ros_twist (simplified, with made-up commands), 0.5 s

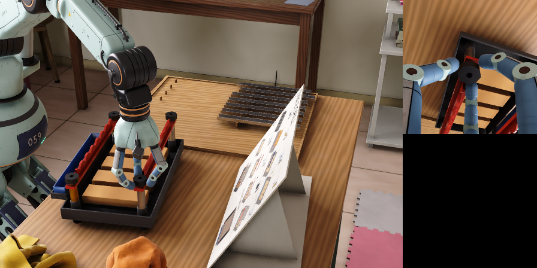R 540 -326 911, 0 0 -100, -100 4 0, 34, tips 0 -24 146, 23 8 146, -21 15 146. Base. Camera 1010 -1247 1585, -30 82 -48, 94 33 -1

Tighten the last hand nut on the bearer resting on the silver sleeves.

twist: {linear: {x: 0.000, y: 0.000, z: 0.045}, angular: {x: 0.00, y: 0.00, z: 0.00}}
gripper: {position: 0.037}
thumb: {thumb_x: 0.000, thumb_y: -0.001, thumb_z: 0.002}
index: {index_x: -0.002, index_y: 0.004, index_z: 0.002}
middle: {middle_x: 0.003, middle_y: -0.003, middle_z: 0.000}
cmd_vel: {linear: {x: 0.000, y: 0.000}, angular: {z: 0.000}}
